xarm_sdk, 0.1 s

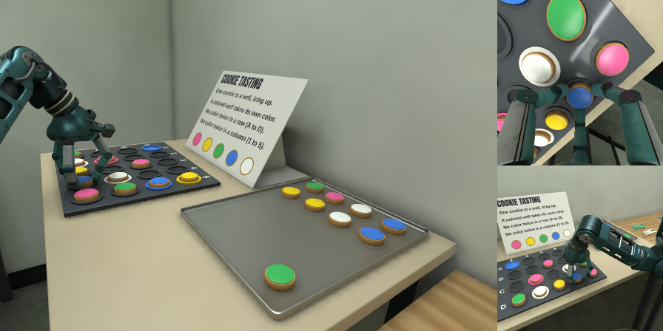R 307 189 31, 0 0 -100, -100 5 0, 40, tips 0 -29 152, 24 14 152, -25 14 152. Base. Camera 140 -502 296, 67 66 -33, 72 -70 5
arm.set_servo_cartesian([307.4, 188.9, 30.9, -180.0, 0.1, -92.6])
arm.set_gripper_position(233)
arm.move_thumb(0.0, -29.0, 151.7)
arm.move_index(24.4, 14.1, 151.9)
arm.move_middle(-24.6, 14.2, 151.6)
base.move(0.0, 0.0, 0.0)

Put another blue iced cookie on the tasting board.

arm.set_servo_cartesian([307.6, 188.9, 30.3, -180.0, 0.1, -92.6])
arm.set_gripper_position(241)
arm.move_thumb(0.0, -29.6, 151.7)
arm.move_index(25.4, 14.1, 152.2)
arm.move_middle(-25.2, 14.0, 151.6)
